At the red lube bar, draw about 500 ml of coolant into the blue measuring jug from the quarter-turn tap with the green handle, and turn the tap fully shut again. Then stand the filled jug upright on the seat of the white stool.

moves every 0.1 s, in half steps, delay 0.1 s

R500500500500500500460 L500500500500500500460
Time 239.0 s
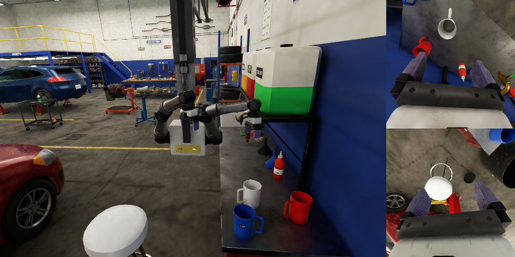C520 R493593518505600500566497425094e446584576 L585609522495600492476506597094e518584563

R497502501500502500460 L499500497498500499460
R492504502498504499460 L500500491496500498460
R476510507496512498460 L499498477489498494460
R456518514495522497460 L500496459481498489460
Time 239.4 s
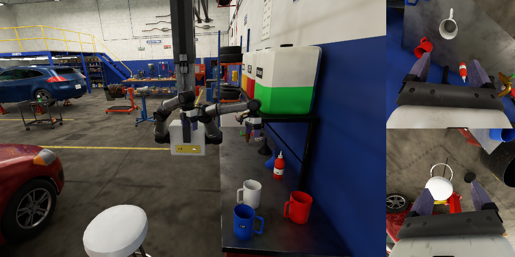C520 R491594519505600498563495422071e441582577 L585609520497599489476510596071e517585562

R439526519495530497465 L497496443474498486461
R433530522494534494500 L497496435469498481500e479512497
R430532523492536493500e405468548 L499494431468496480500e476512498
R427532524492536493500e412472552 L499492431467496482500
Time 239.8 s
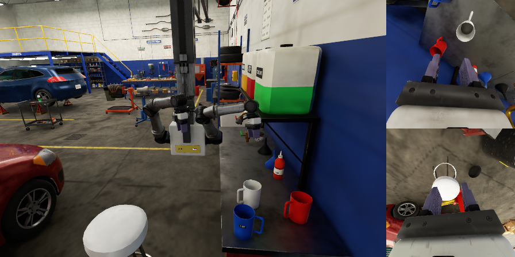C520 R477600523507599492543489410036e420574585 L585608507510595469476532592035e513587562

R427532524494536494500e412484543 L497492430465498481500
R427532521493536496500e408502529 L497492430466498479500
R427530521493536496500e406512521 L499492431468496480500
R428532522491536495500e410514526 L499492431467496482500
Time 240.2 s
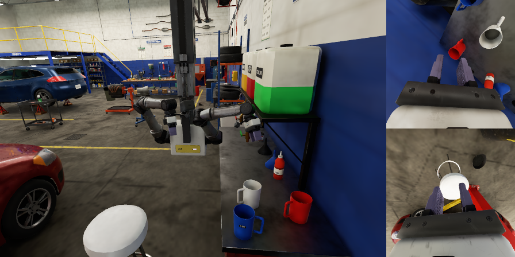C520 R462607528508598484517483403036e401573592 L585606492523583448481556581032e509591560

R428532522492536493500e414518528 L499490431465498481500
R427532524494536494500e420520529 L499490431466498479500
R426532523493536496500e420528525 L496490432466498479500
R427532521493536496500e419536522 L496490432467496482500
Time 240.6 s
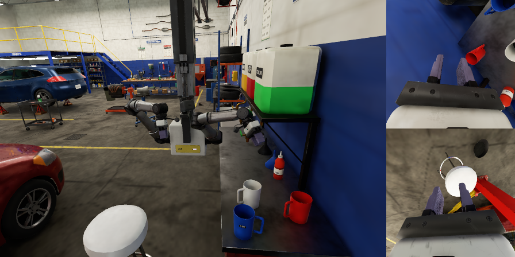C520 R447614533506597477491477403036e383578598 L584604478534564431489576564032e505596557

R427532521493536496500e423538524 L498490433467496482500
R427530524493536496500e426540526 L498488433465498481500
R427532524493536496500e431542530 L496488434466498479500
R426534523494536494500e432548529 L496490434468496480500
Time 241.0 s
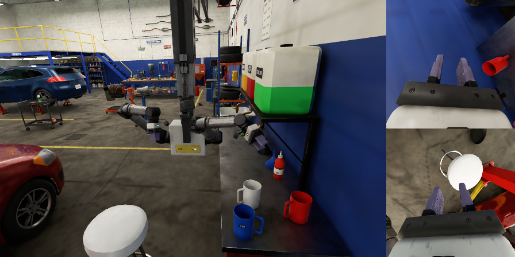C520 R431621538503595470465473410036e368586604 L584602464542541419498590544032e504602553

R426532523492536493500e435548530 L496488434468496480500
R427532524491536495500e440546533 L497488435465498481500
R427532524493536496500e441554532 L497488435465498481500
R426532523493536496500 L496488436468496480500
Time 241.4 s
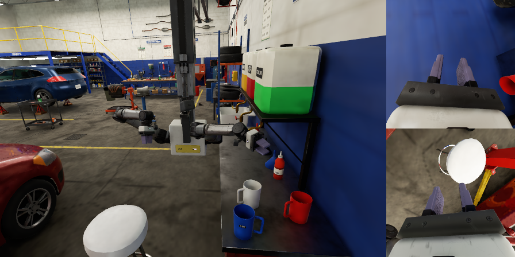C520 R416628543498593464442470424036e354597611 L583599450548514413510597522032e505610547

R426532523493536496500e449558534 L496486436468496480500
R427532524493536496500e450564532 L496488436466498479500
R430532523494536494500 L497490439467498482500
R434528521493532496500 L494490444470498484500
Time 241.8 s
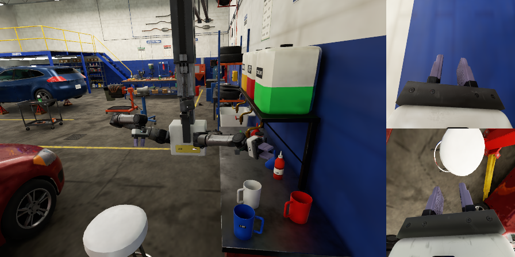C520 R401634548491592461423469444036e344610618 L582597437550488415523597500032e510625539

R450522516495524497500 L494490458478498486500
R470514509498516499500 L497498473485500490500
R486506504 L498498487
R495500502500502500500
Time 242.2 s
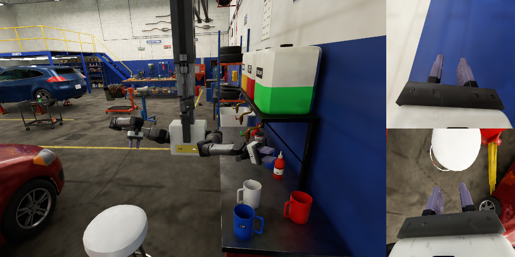C520 R393638550488591460416469455036e341616622 L581596431550475417530595489032e516635534

hold
hold
hold
L500496509496498498500
L496490523493496496500
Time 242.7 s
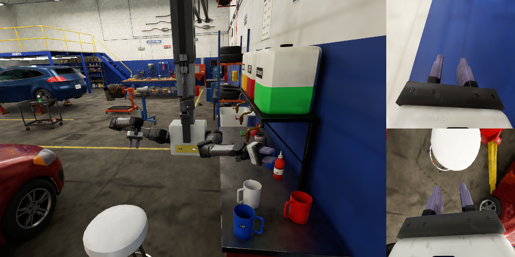C520 R393637550488591460416469455036e340616623 L581596431550474417530595488032e516636534

L491478550484494491500
L483464577475492486500
L477456595470492484500
L475450603467490482500
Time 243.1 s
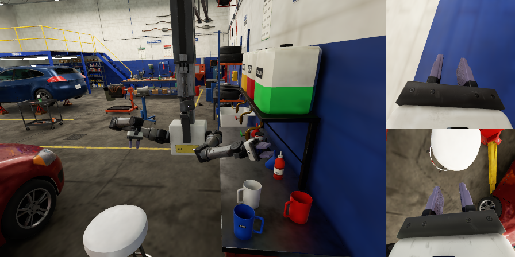C520 R393637550488591460416469455036e340616622 L579590443551460424537590478032e509650535

L478450607465488481500
L476450606466488479500
L475452607466490479500
L477452608467490482500
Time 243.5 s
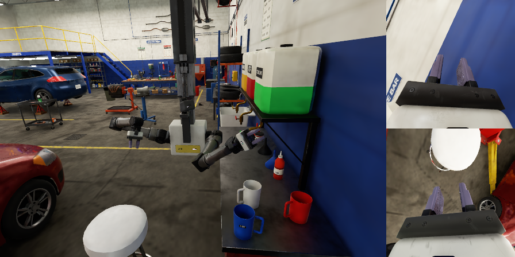C520 R393637550488591460416469455036e340616622 L574580465549437440551577461032e509666536

L477452608467488482500
L477452608465488481500
L477454608465488481500
L479454609465488481500
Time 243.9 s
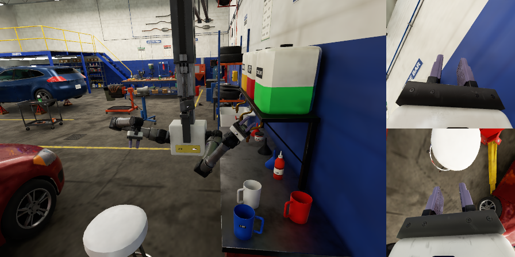C520 R393637550488591460416469455036e340616623 L569570488544419460563559449032e513675536

L477452608465488481500
L477454608467488482500
L476454610467488482500
L473456606465488481500
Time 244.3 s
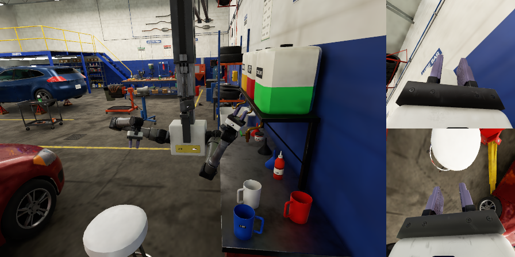C520 R393637550488591460416469455036e340616623 L564561510535407484574537443032e522679535

L463460596465488481500
L448464581467488482500
R500500500 L423470560467488482500
L402474542466488483500
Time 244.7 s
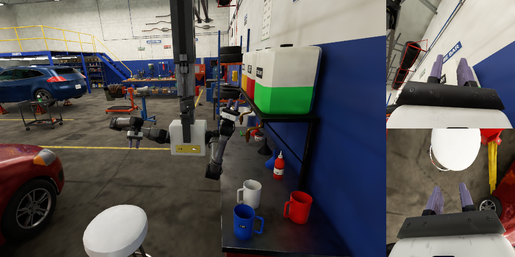C520 R393637550488591460416469455036e340616623 L555553529522403510582513444032e528677533

L392478530466488483500
L390480526466488483500
L388480525466486483500
L388480525466488483500
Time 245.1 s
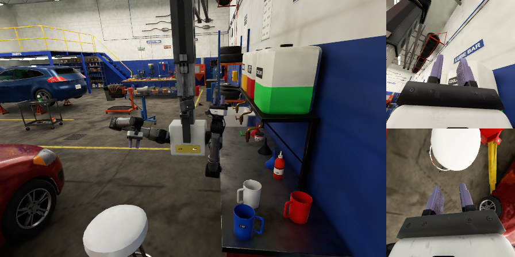C520 R393637550488591460416469455036e340616622 L532548536509407535586490450032e526671532

L388480525466488483500
L386480524467488482500
L386482524467488482500e481438497
L388482525466488483500
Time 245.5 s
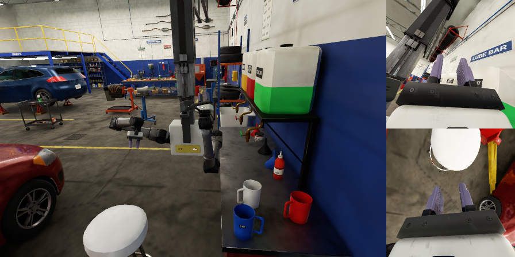C520 R393637550488591460416469455036e340616622 L508544541495418557587469463032e523660531

L388482525468488484500
L389482523468486484500
L387482522468486483500
L387482522467488482500
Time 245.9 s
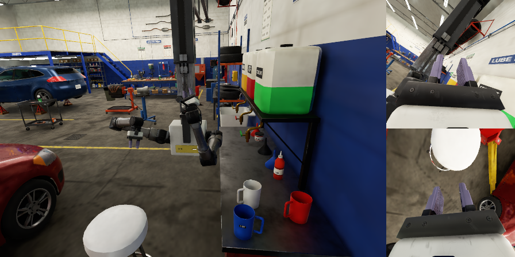C520 R393637550488591460416469455036e341616622 L485541546481435573586452480032e518644532

L387484522466488483500
L389484523468488484500
L392484522468486484500
L397486521466486483500
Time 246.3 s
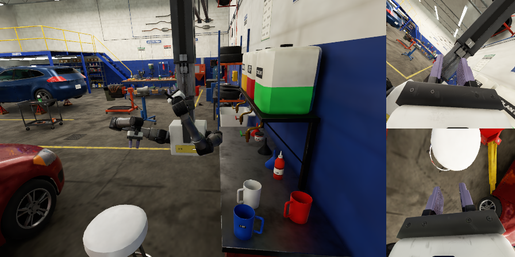C520 R393637550488591460416469455036e341616622 L462538551468457585580440500032e511624539

L422498514466486483500
L450510509468488484500
L478522502468488484500
L496528500466488483500
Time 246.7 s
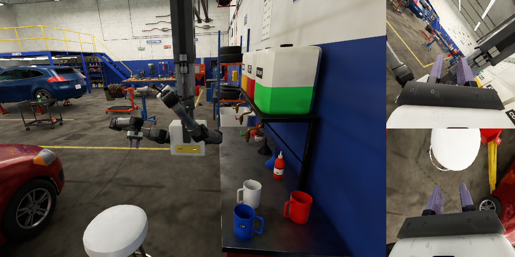C520 R393637550488591460416469455036e341616622 L447539554457483589572434522032e507608548

L504532497466488483500
L505534498466488483500
L504534497465488485500
L505534496465488485500
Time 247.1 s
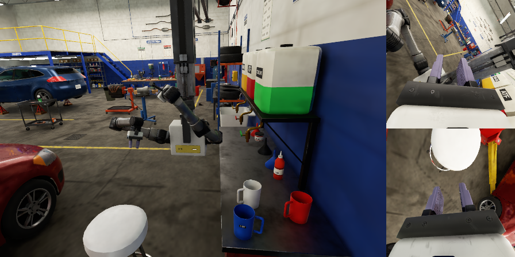C520 R393637550488591460416469455036e340616622 L448546553449510585561434544032e511602550

L505534496468488484500
L507534495468488484500
L507534495465488485500
L506534494465490485500
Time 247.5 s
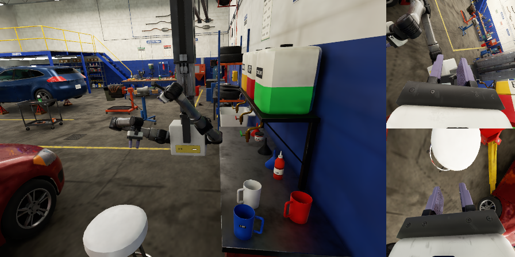C520 R393637550488591460416469455036e340616622 L449553552445536575550442564032e515599550

L506532494466490483500
L507532495466488483500
L508532493466488483500
L507532492465488485500
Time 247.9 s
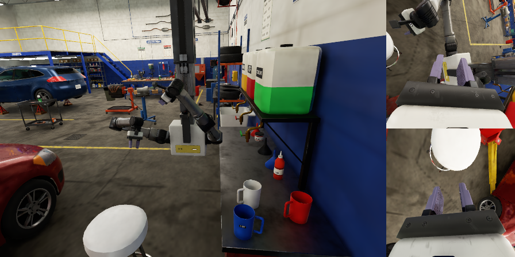C520 R393637550488591460416469455036e340616622 L450560551445559559538455581032e519596551

L507532492465488485500
L508532493468490484500
L509530491469490485500
L507526492471490486500e528482507
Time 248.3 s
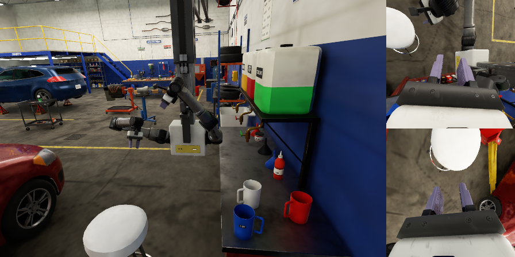C520 R393637550488591460416469455036e340616622 L452567550448577538527473592032e524595551

L506518494478492490500e526482507
L504510497487496495500
hold
hold
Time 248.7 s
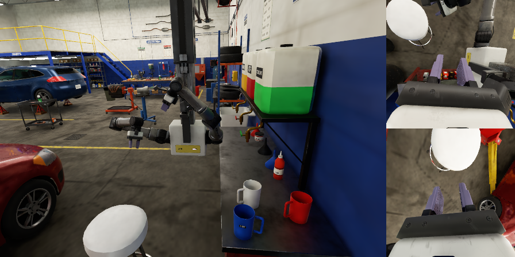C520 R393637550488591460416469455036e340616622 L453570548451584524521485596032e528592552

hold
B500500502
B500500506
B500500513
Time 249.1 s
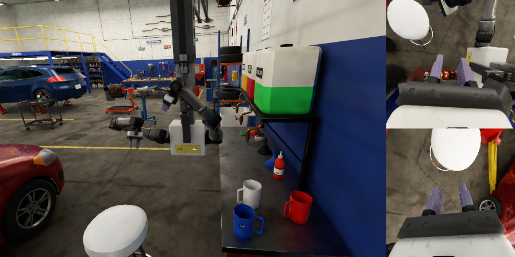C520 R394637550488591460417469454036e341616621 L453570548451584524521485597032e528592552

B500500520
B500500527
B500500534
B500500540
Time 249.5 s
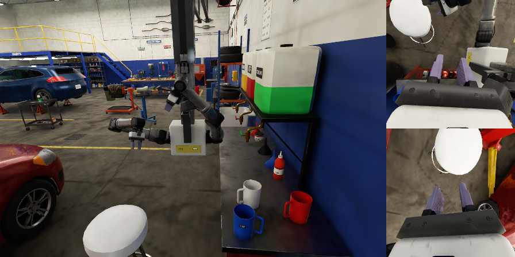C520 R401637543491591459420469448036e342616611 L460570546449584520514485598032e534592556

B500500546
B500500552
B500500558
B500500563
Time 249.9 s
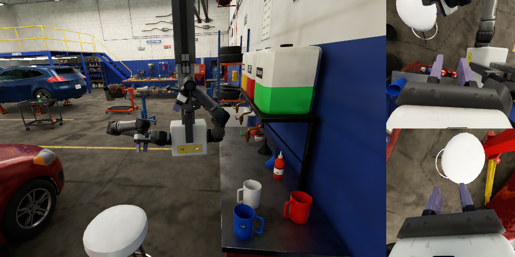C520 R416637532497591458429469437036e348616590 L474570543447584513499485599032e546592564

B500500568
B500500573
B500500576
B500500580
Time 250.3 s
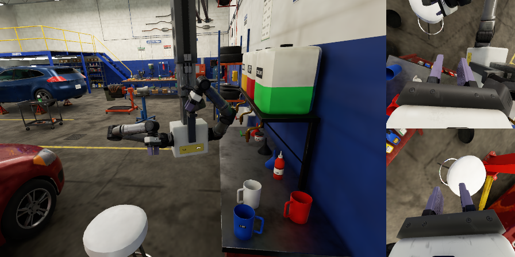C520 R440637520506591459443469424036e362616563 L495570543446584501478485596032e561592578

B500500583
B500500584
B500500586
B500500588
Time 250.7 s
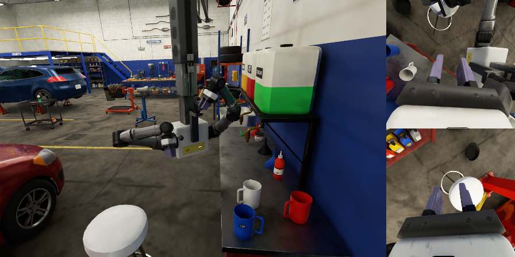C520 R470637512516591461464469412036e384616535 L518570548447584488456485588032e574592598

B500500588
B500500588
B500500587
B500500586
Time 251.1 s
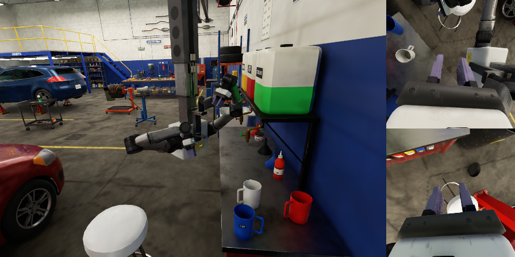C520 R503637513525591467487469406036e414616513 L540570560452584475435485574032e581592622

B500500585
B500500582
B500500580
B500500576
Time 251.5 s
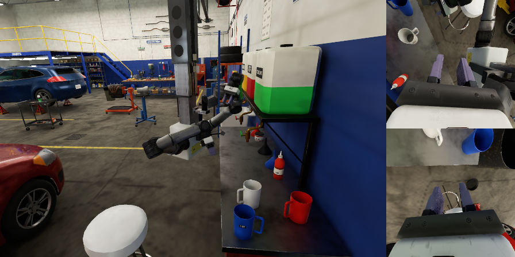C520 R533637521532591474510469406036e447616499 L558570575459584464419485556032e583592646

B500500572
B500500568
B500500563
B500500558
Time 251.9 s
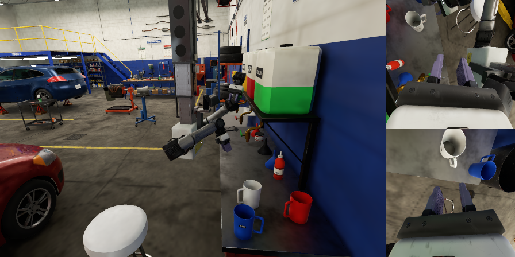C520 R556637533537591481529469409036e476616494 L569570591467584457409485539032e579592665

B500500552
B500500547
B500500541
B500500534
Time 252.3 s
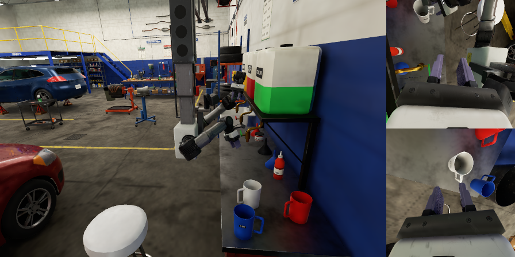C520 R571637544540591486541469414036e496616494 L575570603474584452405485526032e575592678

B500500527
B500500520
B500500513
hold
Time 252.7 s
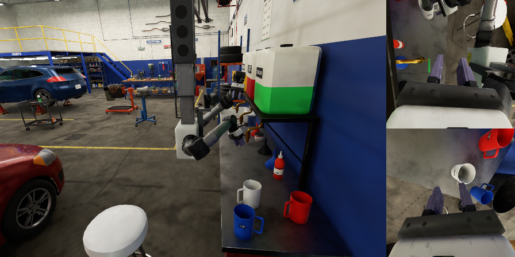C520 R576637550540591489547469417036e505616495 L577570609477584451403485520032e572592684

hold
hold
E496500
E479500
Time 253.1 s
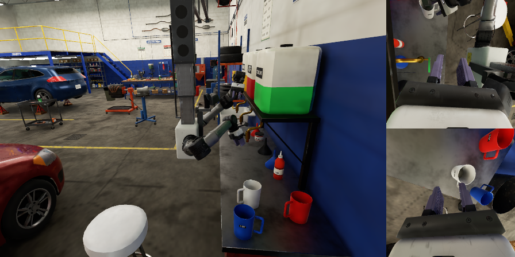C520 R576637550540591489547469417036e506616495 L577570609477584451403485519032e572592684

E451500
E417500
E386500
E361500
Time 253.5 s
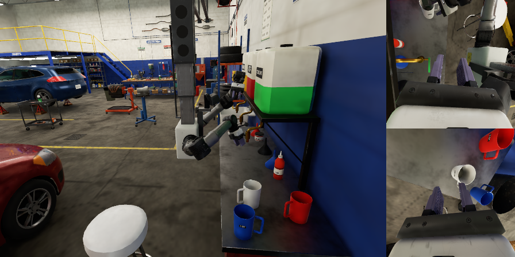C520 R576637550540591489547469417036e506616495 L577570609477584451403485519032e572592684

E346500
E342500
E348500
E365500
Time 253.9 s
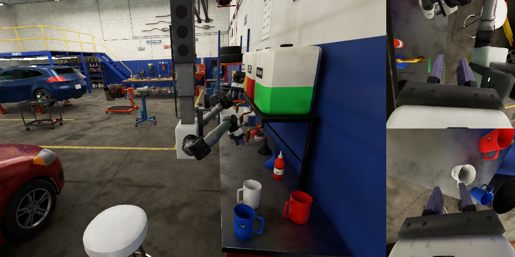C520 R576637550540591489547469417036e506616495 L577570609477584451403485519032e572592684

E391500
E425500
hold
hold
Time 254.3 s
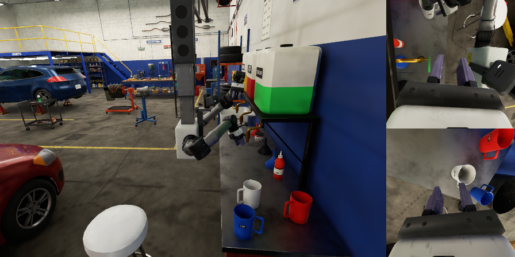C520 R576637550540591489547469417036e506616495 L577570609477584451403485519032e572592684

hold
hold
hold
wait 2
R498504493500502500500
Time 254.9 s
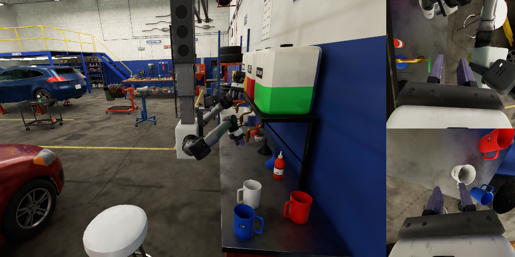C520 R576637550540591489547469417036e506616495 L577570609477584451403485519032e572592684

R497508480503504500500
R493520455506508500500
R488532431507514498500
R486542413508518497500
